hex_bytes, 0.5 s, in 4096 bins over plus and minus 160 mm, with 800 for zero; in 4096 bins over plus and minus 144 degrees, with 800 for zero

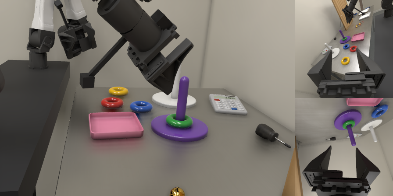R 33 137 545, 63 59 50, -39 -31 86, 75. L -217 99 964, 63 14 -76, -75 36 -55, 75. Camera 1093, 2 31 95, 100 -7 0

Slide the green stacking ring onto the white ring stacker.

7079CC8D27DC7E46A0000800800800800800800000
